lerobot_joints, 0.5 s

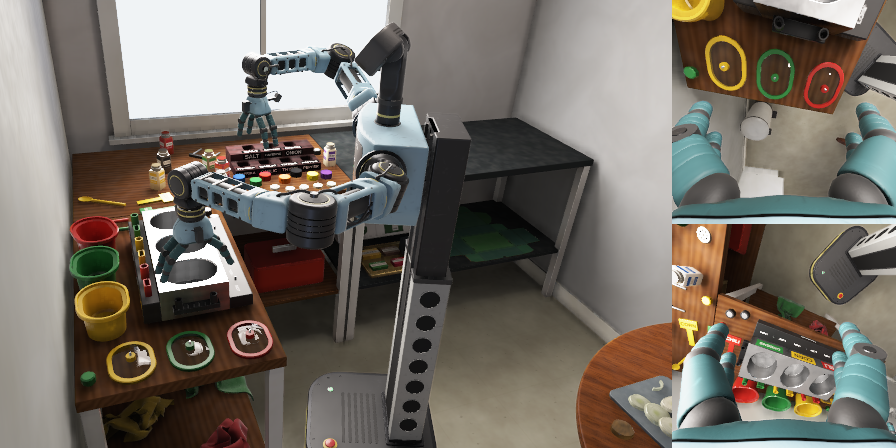R joints 140 63 -126 113 -67 92 88, 416 -281 341, 0 0 -100, -71 71 1, 112, tips 19 -66 131, 19 66 131, -19 66 131, -19 -66 131. L joints 105 60 -104 97 -83 88 -112, 492 307 247, 0 0 -100, -84 -54 0, 112, tips 19 79 123, 19 -79 123, -19 -79 123, -19 79 123. Torso joints 752. Base. Camera 216 1421 1013, -3 -87 -49, -100 0 6
{"right_j1.pos": 140.3, "right_j2.pos": 63.0, "right_j3.pos": -125.9, "right_j4.pos": 112.5, "right_j5.pos": -66.6, "right_j6.pos": 91.8, "right_j7.pos": 87.9, "right_grip.pos": 100, "right_thumb_x.pos": 18.6, "right_thumb_y.pos": -65.9, "right_thumb_z.pos": 131.2, "right_index_x.pos": 18.6, "right_index_y.pos": 65.7, "right_index_z.pos": 131.2, "right_middle_x.pos": -18.6, "right_middle_y.pos": 65.7, "right_middle_z.pos": 131.2, "right_ring_x.pos": -18.6, "right_ring_y.pos": -65.7, "right_ring_z.pos": 131.2, "left_j1.pos": 104.7, "left_j2.pos": 60.4, "left_j3.pos": -103.8, "left_j4.pos": 96.8, "left_j5.pos": -82.9, "left_j6.pos": 88.1, "left_j7.pos": -112.1, "left_grip.pos": 100, "left_thumb_x.pos": 18.6, "left_thumb_y.pos": 79.2, "left_thumb_z.pos": 122.9, "left_index_x.pos": 18.6, "left_index_y.pos": -78.7, "left_index_z.pos": 123.0, "left_middle_x.pos": -18.6, "left_middle_y.pos": -78.7, "left_middle_z.pos": 123.0, "left_ring_x.pos": -18.6, "left_ring_y.pos": 78.7, "left_ring_z.pos": 123.1, "t1.pos": 752.3, "forward.pos": 0.0, "left.pos": 0.0, "turn_left.pos": 0.0}

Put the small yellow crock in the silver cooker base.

{"right_j1.pos": 140.3, "right_j2.pos": 63.0, "right_j3.pos": -125.9, "right_j4.pos": 112.6, "right_j5.pos": -66.6, "right_j6.pos": 91.8, "right_j7.pos": 87.9, "right_grip.pos": 100, "right_thumb_x.pos": 18.6, "right_thumb_y.pos": -65.8, "right_thumb_z.pos": 131.2, "right_index_x.pos": 18.6, "right_index_y.pos": 65.7, "right_index_z.pos": 131.2, "right_middle_x.pos": -18.6, "right_middle_y.pos": 65.7, "right_middle_z.pos": 131.2, "right_ring_x.pos": -18.6, "right_ring_y.pos": -65.7, "right_ring_z.pos": 131.2, "left_j1.pos": 104.7, "left_j2.pos": 60.4, "left_j3.pos": -103.7, "left_j4.pos": 97.0, "left_j5.pos": -82.9, "left_j6.pos": 88.1, "left_j7.pos": -112.0, "left_grip.pos": 100, "left_thumb_x.pos": 18.5, "left_thumb_y.pos": 79.5, "left_thumb_z.pos": 123.4, "left_index_x.pos": 18.6, "left_index_y.pos": -78.8, "left_index_z.pos": 123.4, "left_middle_x.pos": -18.6, "left_middle_y.pos": -78.8, "left_middle_z.pos": 123.4, "left_ring_x.pos": -18.6, "left_ring_y.pos": 79.2, "left_ring_z.pos": 123.6, "t1.pos": 752.3, "forward.pos": 73.5, "left.pos": -5.9, "turn_left.pos": -6.4}
